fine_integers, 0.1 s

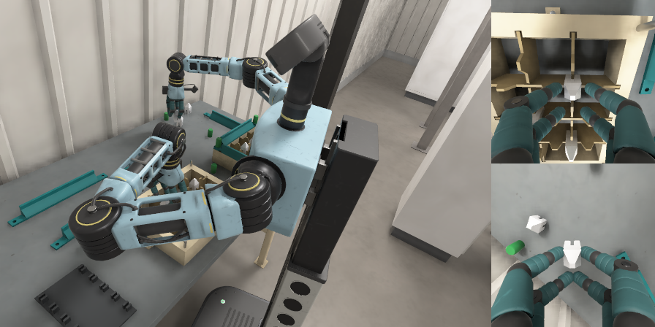R 575 -399 100, 1 0 -100, -66 75 -1, 18, tips 19 -18 130, 19 16 130, -19 6 127, -19 -6 127. L 341 55 86, 0 -4 -100, 97 -22 0, 28, tips 19 23 131, 19 -22 131, -19 -19 130, -19 18 130. Base. Camera -6 696 760, 17 -80 -57, -93 -32 17
57465,-39887,10042,-10982,29332,-91,1769,1868,-1790,13017,1857,1599,13039,-1857,622,12714,-1857,-643,12704,34055,5481,8629,24337,19413,-441,2832,1857,2262,13116,1857,-2190,13143,-1857,-1871,13002,-1857,1805,13040,0,0,0

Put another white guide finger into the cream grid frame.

54716,-35328,13046,-9584,29893,18,294,1868,-897,12811,1857,183,12527,-1857,307,12599,-1857,-323,12594,34454,5577,11895,24433,19315,-444,2650,1857,2162,13116,1857,-1990,13143,-1857,-1971,13102,-1857,1869,13056,4,-11,6
